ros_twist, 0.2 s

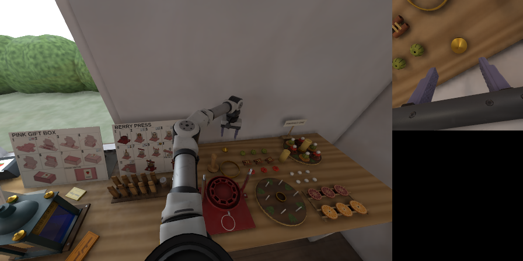R 846 -289 137, 1 -2 -100, 35 94 -1, 69. Base. Head -7 39. Camera 255 -11 676, 77 -9 -63, -12 -99 0

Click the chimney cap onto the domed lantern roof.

twist: {linear: {x: 0.001, y: -0.001, z: -0.150}, angular: {x: 0.00, y: 0.00, z: 0.00}}
gripper: {position: 0.069}
cmd_vel: {linear: {x: 0.000, y: 0.000}, angular: {z: 0.00}}
head: {pan: 0.00, tilt: 0.00}
